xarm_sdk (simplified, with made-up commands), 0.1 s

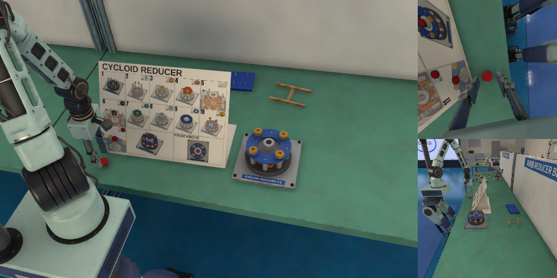R 328 126 51, 0 0 -100, -100 -7 0, 47. Base. Camera -388 -499 1024, 64 23 -74, 25 -96 -8
arm.set_servo_cartesian([328.4, 126.3, 50.8, -179.9, 0.1, -86.2])
arm.set_gripper_position(287)
base.move(0.0, 0.0, 0.0)

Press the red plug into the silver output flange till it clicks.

arm.set_servo_cartesian([328.9, 126.7, 37.9, -179.9, 0.1, -86.2])
base.move(0.1, 0.1, 0.0)
